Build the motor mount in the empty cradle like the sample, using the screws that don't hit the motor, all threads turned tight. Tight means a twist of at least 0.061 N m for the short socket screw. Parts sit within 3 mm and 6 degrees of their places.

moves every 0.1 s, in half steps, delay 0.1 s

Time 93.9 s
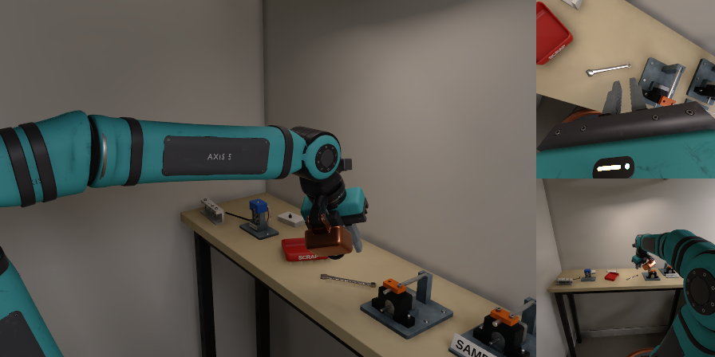C518 R538608474538589526591470470016

R409504608479420488500
R410504607479420488500
R413504606479422483500
R414504604479422482500
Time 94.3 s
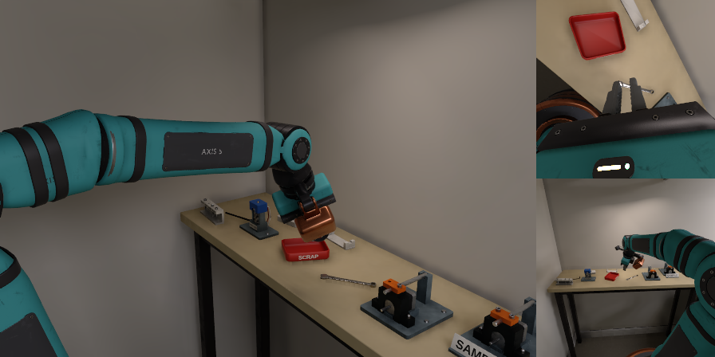C518 R522610495530590532590462522016

R414504605481422479500
R415504604484422477500
R415504605486422477500
R414504606489422475500
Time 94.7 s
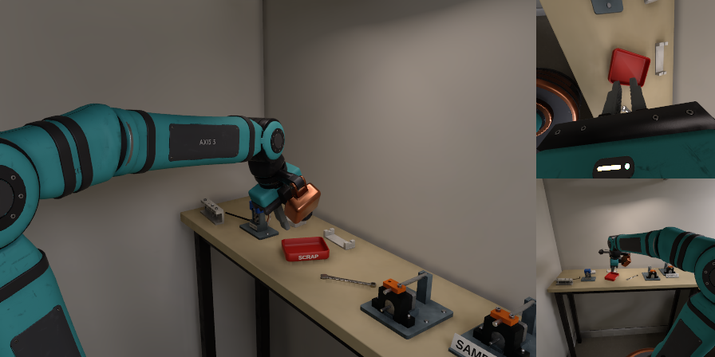C518 R509610510527590534569457558016

R415504606491422476500
R413504605494420477500
R413502606493420479500
R413502606493420481500
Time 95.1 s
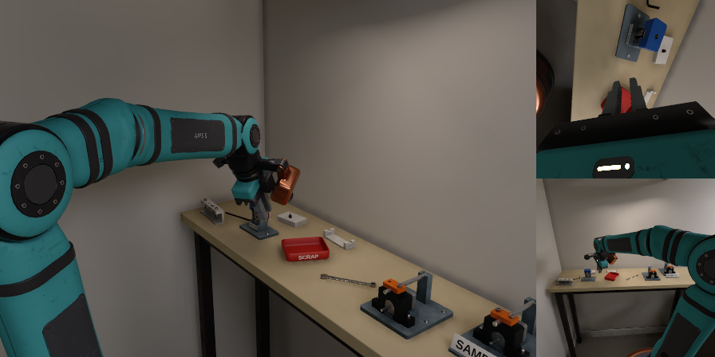C518 R495611528523589540530455584016

R411504606490420484500
R410506602487420489500
R412506597478422493500
R419506584468428499500
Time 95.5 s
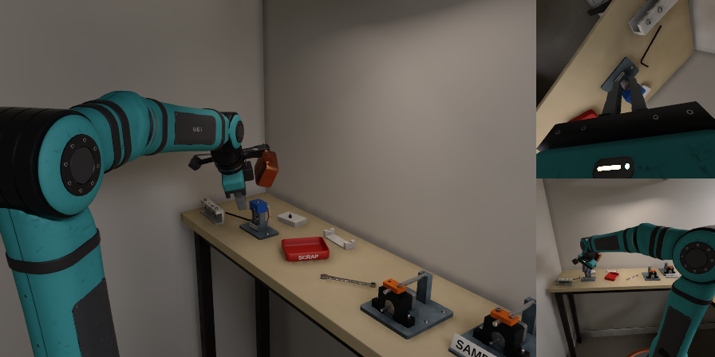C518 R479612547511590542480460590016

R430506570454436501500
R443508553445446502500
R454510540445452499500
R468514528453462498500
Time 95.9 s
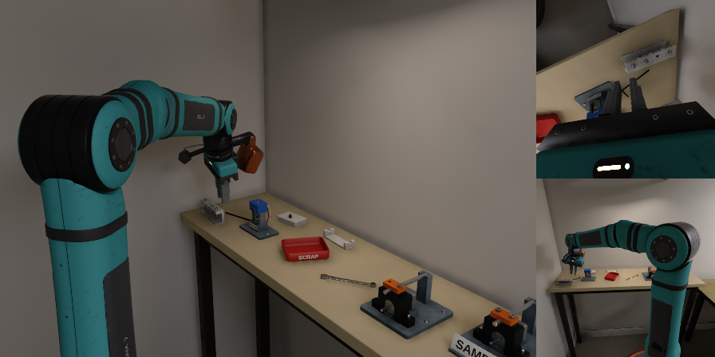C518 R469613558501597524451479585016

R478520519466474497500
R488520509480486497500
hold
hold
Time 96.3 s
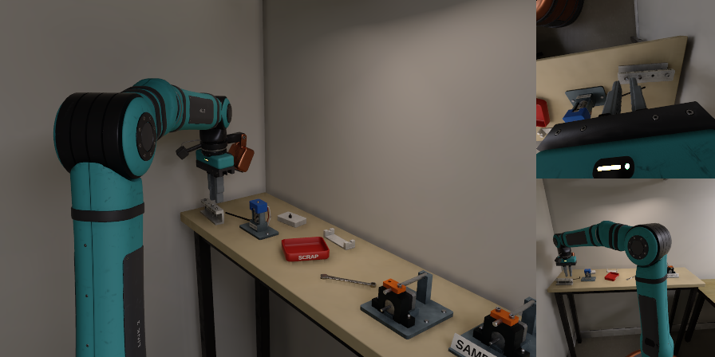C518 R464617562500600501436499577016

hold
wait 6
R498498499
R498500499
R500508497
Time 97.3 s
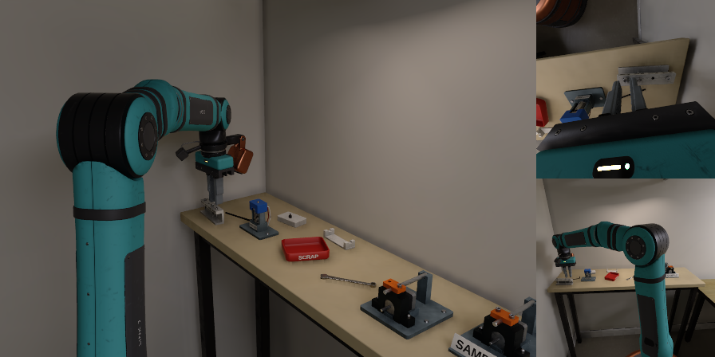C518 R464617562500600500436500577016

R500516497
R501522496
R500522497
R500516497
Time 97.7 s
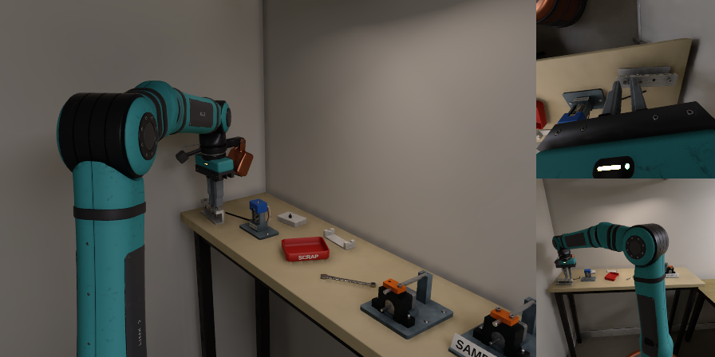C518 R464620562500600500436500577016

hold
hold
hold
R498498499500500500484
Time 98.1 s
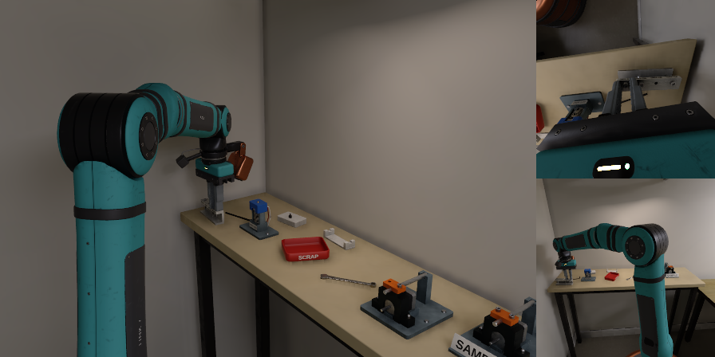C518 R464622562500600500436500577016

hold
hold
R501498498
hold
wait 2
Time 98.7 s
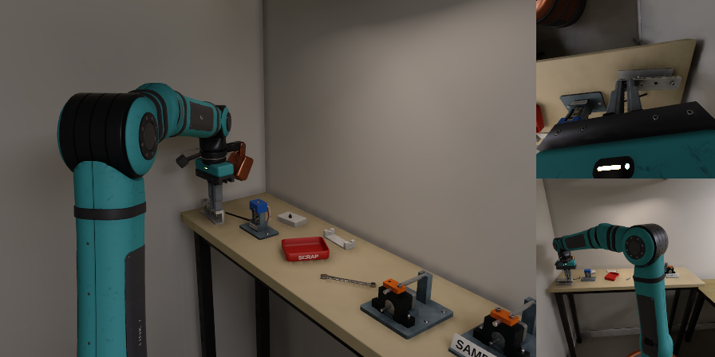C518 R464622562500600500436500577007

hold
hold
R501498498
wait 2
R500478497
R501458496501498498500
R507436488504494495500
R519430477508490491500
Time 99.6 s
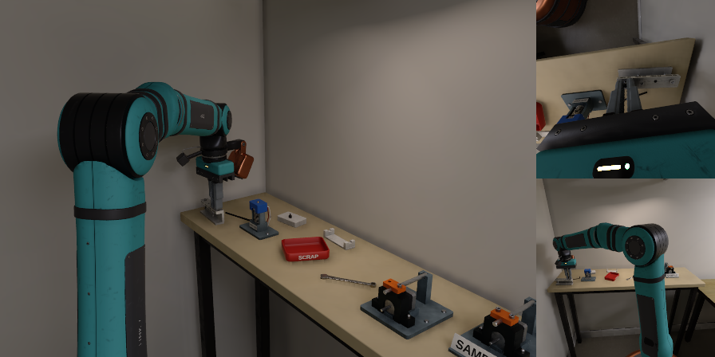C518 R464620562500600500435500576007

R542442454517480483500
R565460432527468473500
R582478412537460466500
R591484404540456464500
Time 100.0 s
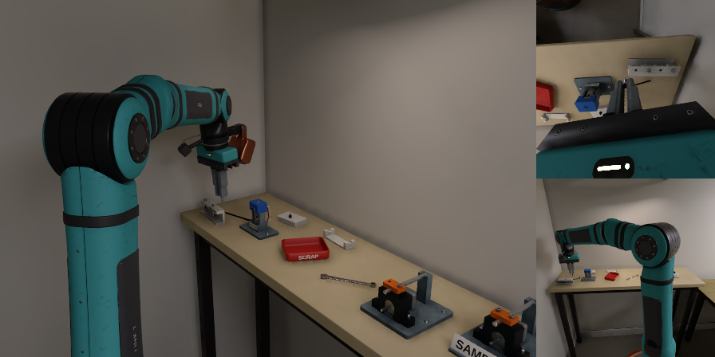C518 R472610554510599511426500567007

R592488401538454468500
R592490399533454470500
R590490396523456473500
R589490393513458474500
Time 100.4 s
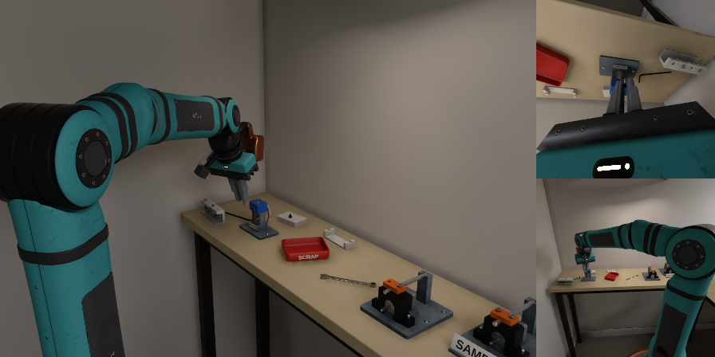C518 R487608538521591536411502546007

R589492389501460475500
R589494389494462474500
R588494386487464473500
R589492386481464470500
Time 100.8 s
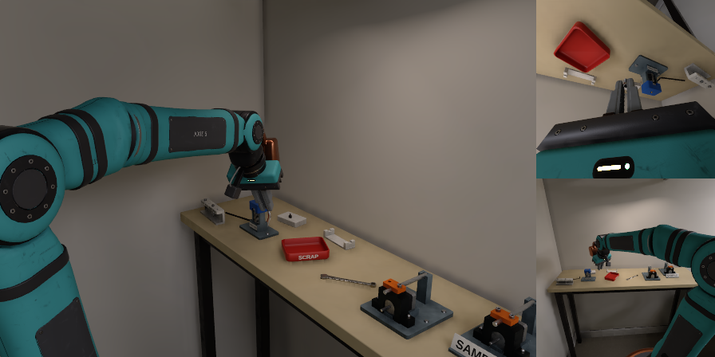C518 R500607522524587543404513526007

R590492386479464470500
R591492386477462469500
R589492387477460474500
R588494385477458477500
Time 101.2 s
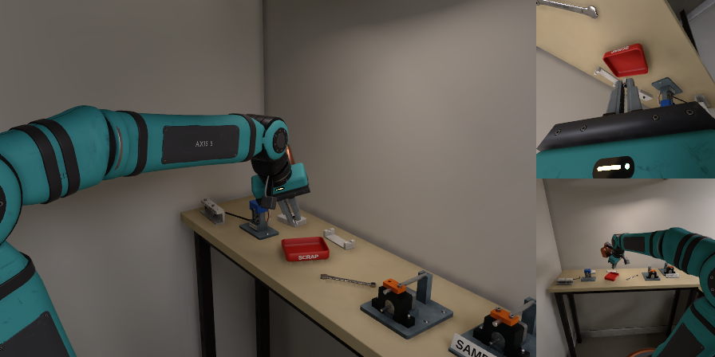C518 R517606501530587539405533500007

R586494385477456485500
R586496385475454493500
R583496386469452502500
R583498384464452511500
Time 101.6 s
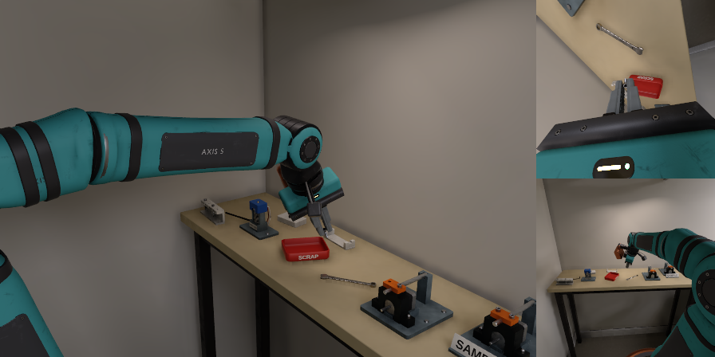C518 R530605485529589536411539475007

R580496381459452519500
R578498380453454524500
R573498385452460525500
R564502398455466522500
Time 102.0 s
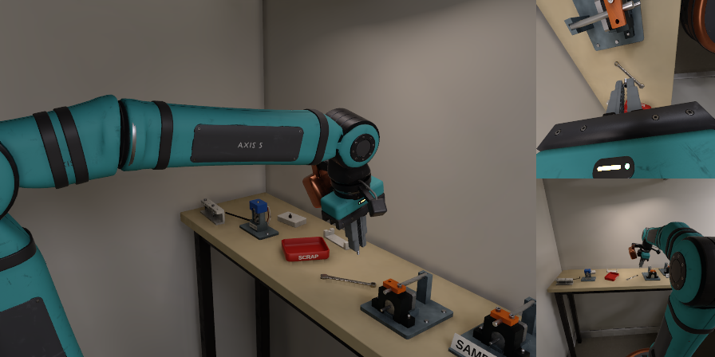C518 R543605466513597523421524444007

R549510424465476515500
R531516450475484510500
R515512473
hold
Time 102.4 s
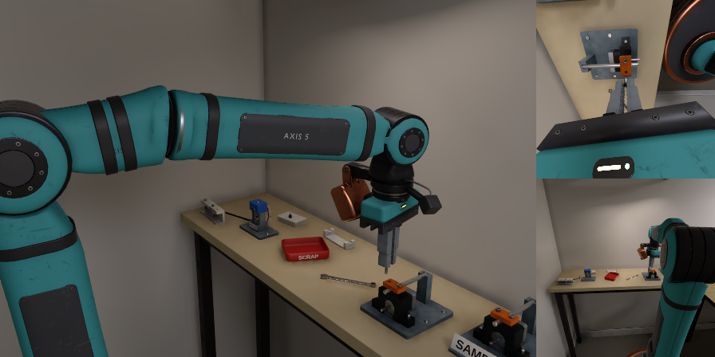C518 R553607452501600503430502429007

hold
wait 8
R496498499
hold
hold
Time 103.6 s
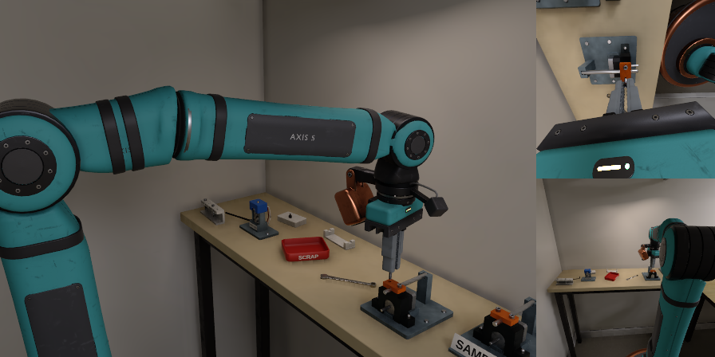C518 R553608450500600500431500428007

R497500500
R497504500
R497508500
R497510500
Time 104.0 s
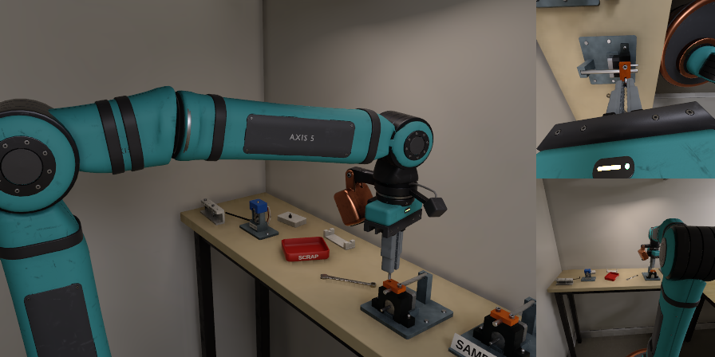C518 R553608451500600500431500428007

R499510499
R497510497
R497510497
R497510497
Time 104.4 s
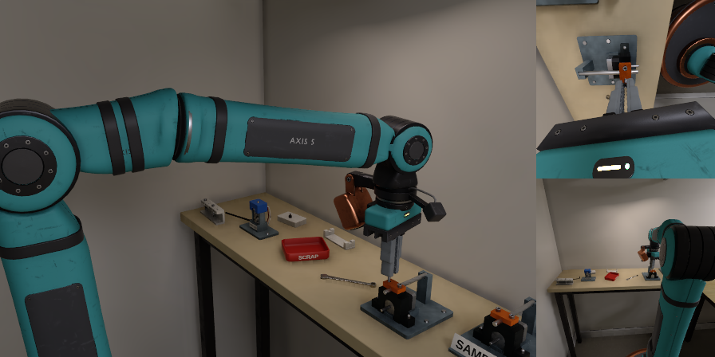C518 R553610451500600500431500428007

R499510499
R499514499
R499498499
hold
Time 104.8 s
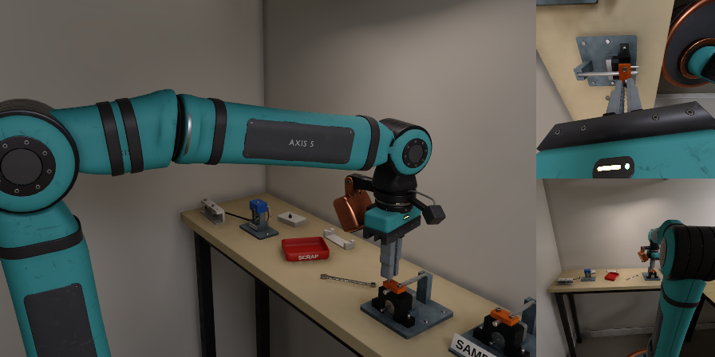C518 R553611450500600500431500428007

hold
hold
hold
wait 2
R499502499
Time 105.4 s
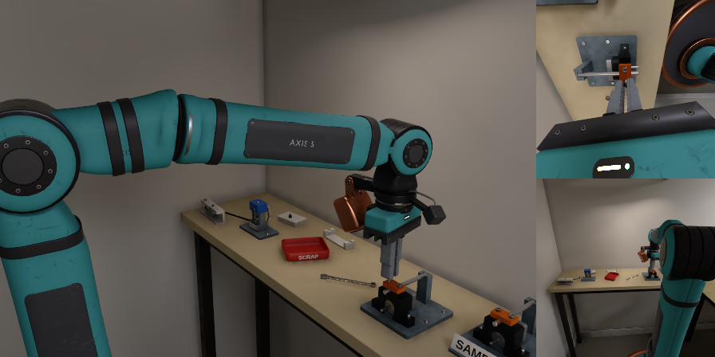C518 R553611450500600500431500428007

R499506499
R499510499
R496508499
R496504499
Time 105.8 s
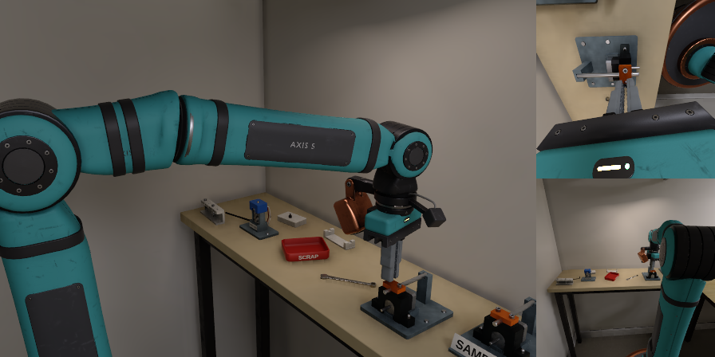C518 R553613450500600500431500428007

hold
hold
R499498499500544500500
R499498499500590500500
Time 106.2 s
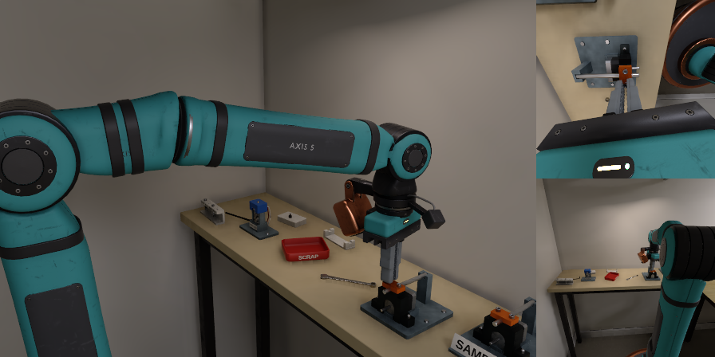C518 R553613450500600500428500431007

R499498499500626500500
R498498499500638500500
R496498498500640500500
R497498497500640500500
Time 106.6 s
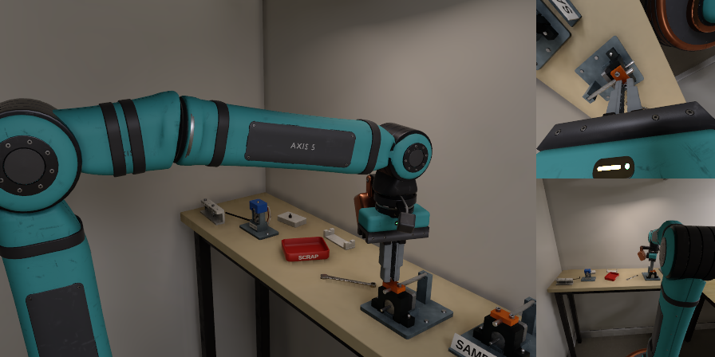C518 R553613451500600500400500499007

R496498498500640498500
R498498498500640498500
R497498499500640500500
R499498498500640500500
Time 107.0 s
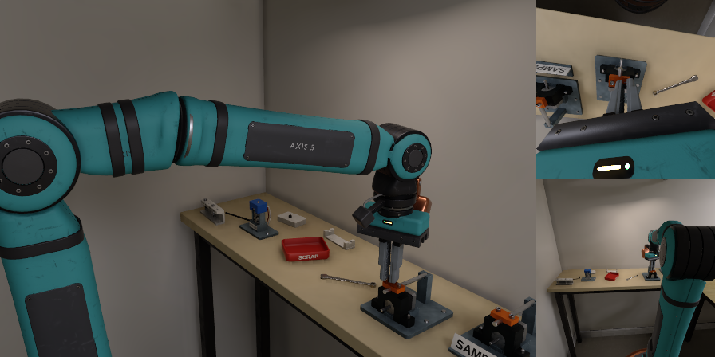C518 R553613450500600500431500572007

R499498499500640500500
R498498499498640499500
R496498499498640499500
R498498500500640498500
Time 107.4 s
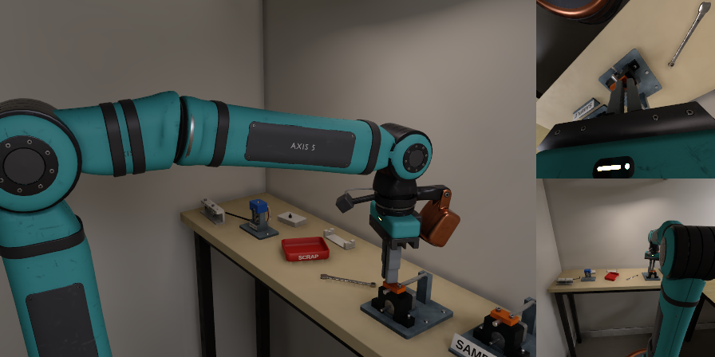C518 R553613451500600500505500600007

R498498498500640498500
R498498499500640500500
R497498499500640500500
R499498498500640500500
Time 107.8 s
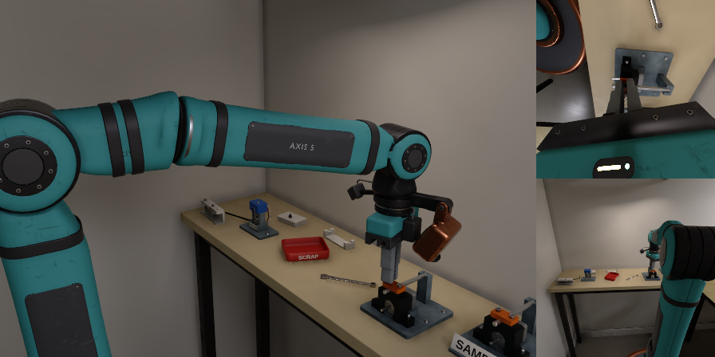C518 R553613451500600500569500572007

R497498497500640500500
R496498498500640500500
R498498499500640500500
R498498498500640500500
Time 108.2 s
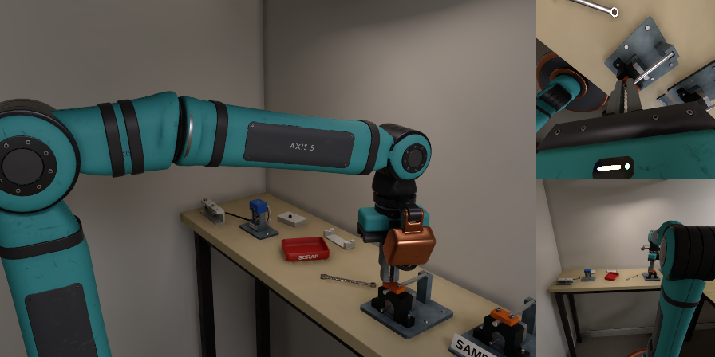C518 R553613450500600500600500500007

R498498498500640500500
R497498499500634500500
R497498499500596500500
hold
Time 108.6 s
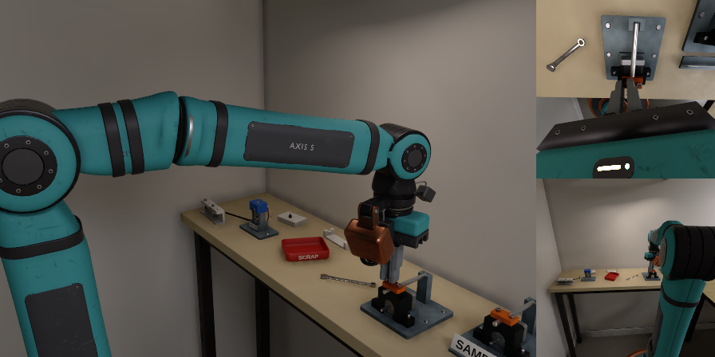C518 R553613451500600499570499428007

R497498497502516501500
hold
hold
hold
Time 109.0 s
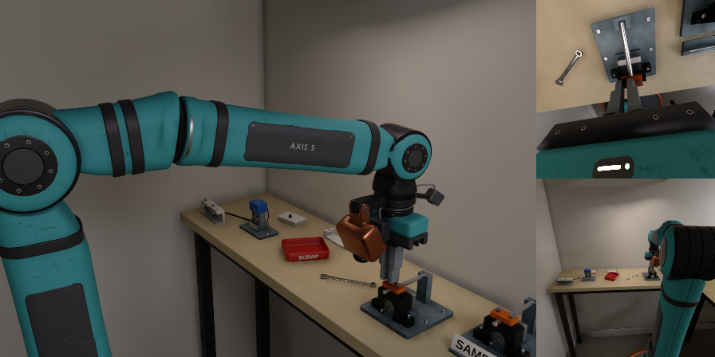C518 R553613450500600500559500419007

R497494500500502500510
R497492500500494500505
R498492499500454500500
R497494498500408500500
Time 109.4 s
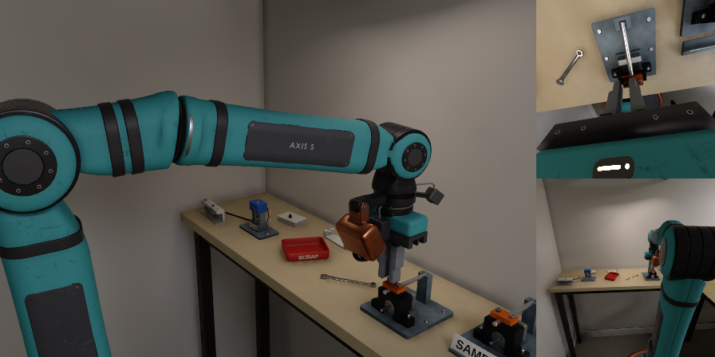C518 R553612451500600500564500423012

R497498497500374500500
R496498498500360500500
R499498498500356500500
R499498498500356500500
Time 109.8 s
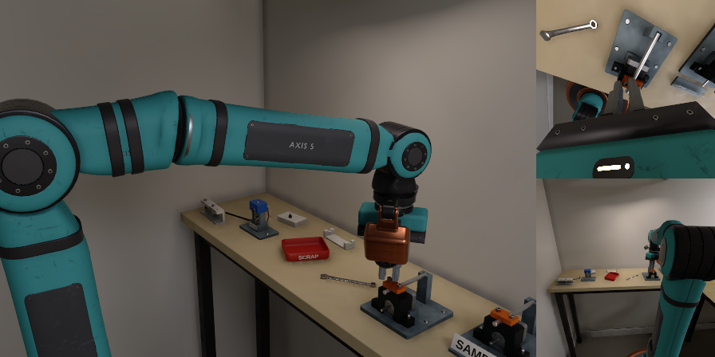C518 R553612451500600500599500488012

R498498498500356500500
R498498498500356500500
R496496499501356498500
R498496499501356498500
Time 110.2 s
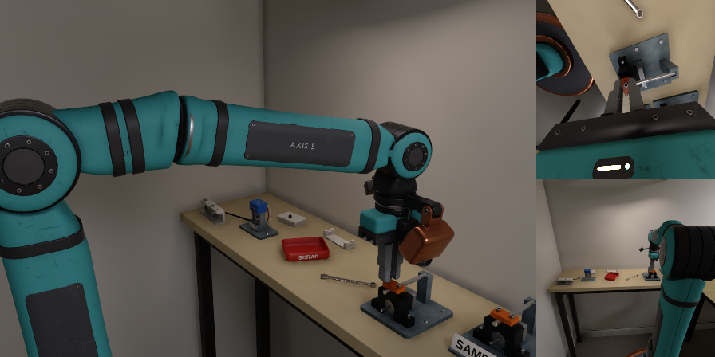C518 R553612450500600500582501558012

R498496499501356498500
R499498498500356500500
R499498498500356500500
R498498498500356500500
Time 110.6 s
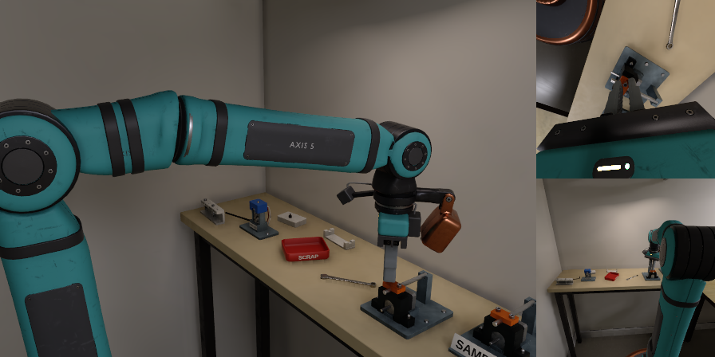C518 R553612451500600500502500600012

R496498498500356500500
R496498497500356500500
R497498497500356500500
R498498499500356500500
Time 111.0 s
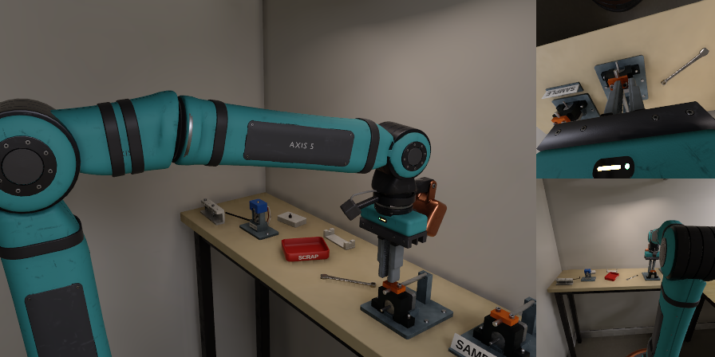C518 R553612451500600500434500575012

R499498499500356500500
R499498498500356500500
R499496498501356502500
R498496498500358502500
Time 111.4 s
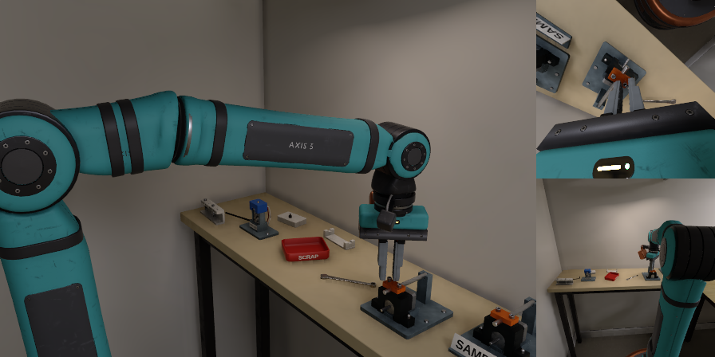C518 R553612450500600500400500491012

R498496498500358500500
R496498499500356500500
R496498498500356500500
R498498499500356500500
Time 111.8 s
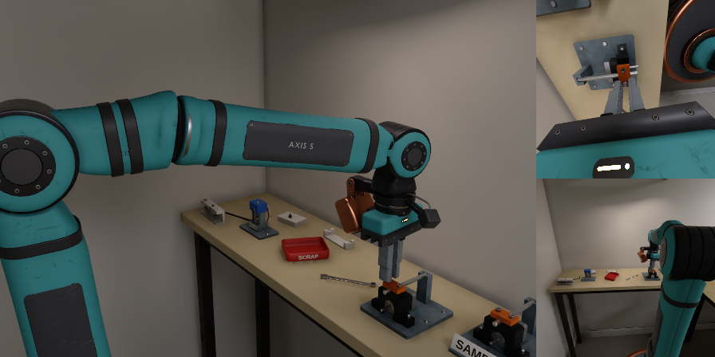C518 R553612450500600500431500427012

R499498498500356500500
R499498498500364500500
R498498499500402500500
R498500498500456500488
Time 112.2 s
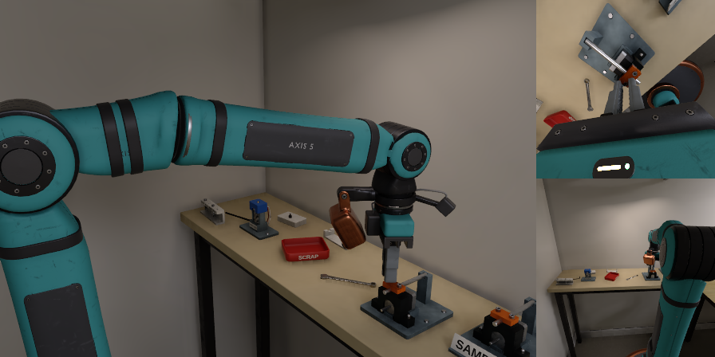C518 R553612450500600500506500400012

R498498500500528500500
R498498500500588500500
R498498500500626500500
R498498498500642500500
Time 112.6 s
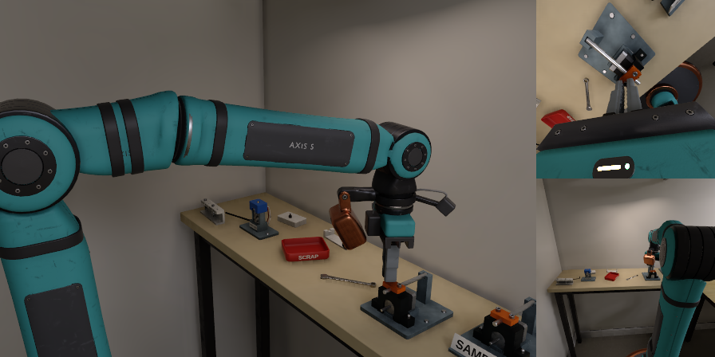C518 R553612451500600500480500402006

R498498498500644500500
R497498499500644500500
R498498497502644499500
R497498497501644499500
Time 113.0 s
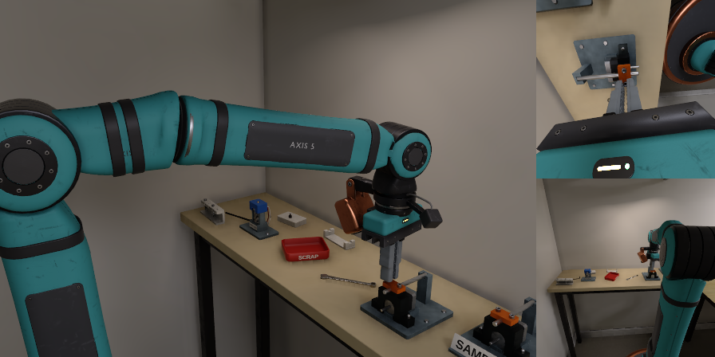C518 R553612451500600500414500449006

R497498498501644498500
R498498499500644500500
R498498498500644500500
R498498498502644500500
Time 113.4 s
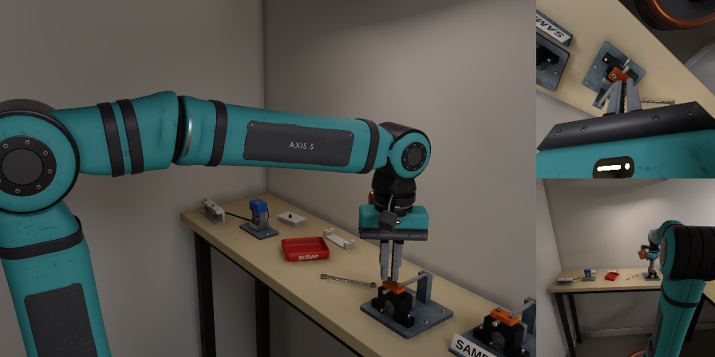C518 R553612451500600500405500530006

R497498499502644499500
R496498498500644500500
R496498498500644500500
R498498499500644500500
